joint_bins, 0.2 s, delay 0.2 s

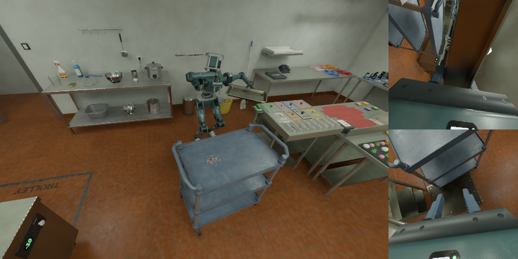R joints 133 37 -95 122 -84 98 101, 402 -144 1106, 54 -19 -82, -34 -94 0, 46. L joints 102 116 -105 131 -7 30 1, 374 304 1053, 70 -72 -1, 1 0 100, 35. Torso joints 312. Base. Camera 1723 -971 1882, -70 30 -64, 38 93 3

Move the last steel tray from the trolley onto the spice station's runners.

128 128 128 128 128 128 128 107 128 128 128 128 128 128 128 3 128 116 136 128
